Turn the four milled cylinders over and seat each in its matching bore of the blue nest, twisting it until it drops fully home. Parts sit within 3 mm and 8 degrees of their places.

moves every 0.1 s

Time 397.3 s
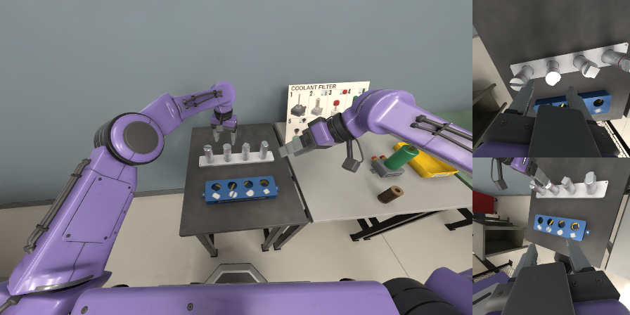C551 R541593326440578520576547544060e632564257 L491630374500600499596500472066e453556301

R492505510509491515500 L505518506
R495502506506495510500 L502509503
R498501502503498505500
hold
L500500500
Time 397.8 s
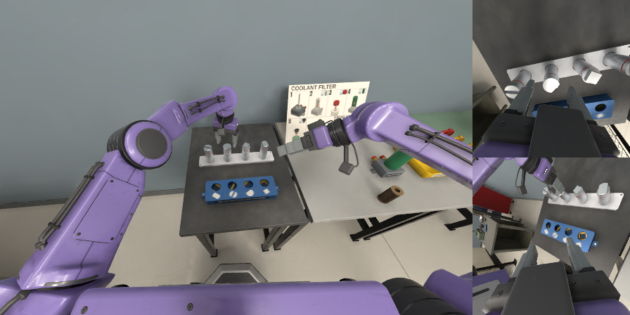C551 R539594329430568522567552552060e633568255 L492633376500600499596500470066e455561302

hold
hold
L500510499
L499521499
L499529499
L499529500501500500500
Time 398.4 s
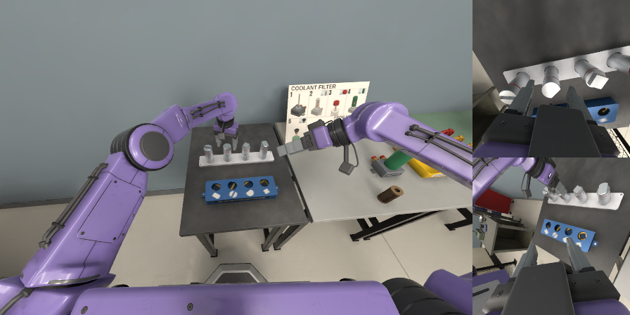C551 R539594329430568522567552552060e633568255 L492640375500600499596500471066e456564303

L500526500
L500520499
L500512499
hold
hold
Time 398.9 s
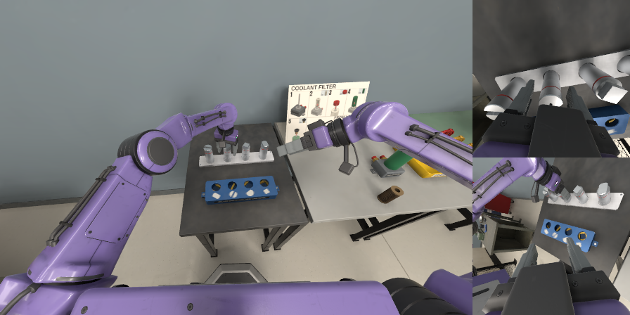C551 R539594329430568522567552552060e633568255 L492648375500600500596500470066e456568303

L500500500500500500460
L500500500500500500460
L500500500500500500460
L500500500500500500490
L499498500500499499490
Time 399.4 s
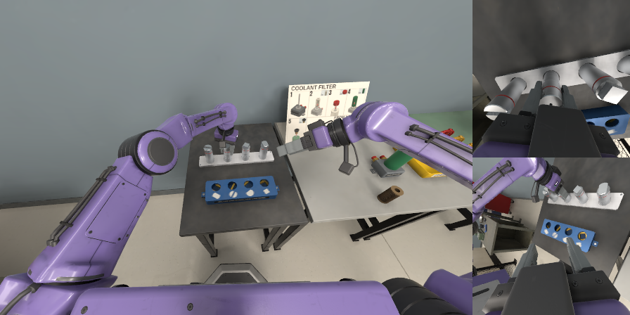C551 R539594329430568522567552552060e633568255 L492648375500600500596500470037e456568303

R497500501501499502500 L498488501498498495490e489496501
R494500502503497504500 L495475502496496490500e480492502
R489500502504496507500 L492461502495494485500
R486500502505495508500 L491452500494493483500
R485500502505495509500 L493448497493493482500
